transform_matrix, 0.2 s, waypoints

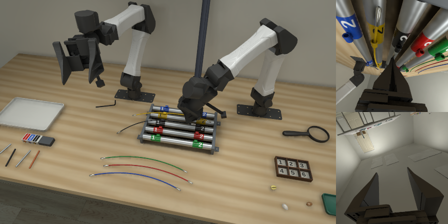R 411 -321 361, 98 19 10, -19 98 6, 75. L 238 -6 63, 0 -56 -83, 100 1 -1, 0. Camera 883 51 775, -68 -15 -71, -20 98 -1
right matrix: 0.083 -0.192 0.978 0.411 0.074 0.980 0.186 -0.321 -0.994 0.057 0.096 0.361; gripper: 0.075
left matrix: -0.018 1.000 -0.002 0.238 0.828 0.014 -0.561 -0.006 -0.561 -0.011 -0.828 0.063; gripper: 0.000

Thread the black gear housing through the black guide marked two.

right matrix: 0.077 -0.190 0.979 0.411 0.076 0.980 0.185 -0.321 -0.994 0.060 0.090 0.361
left matrix: -0.011 1.000 0.001 0.239 0.827 0.009 -0.562 -0.002 -0.562 -0.005 -0.827 0.063
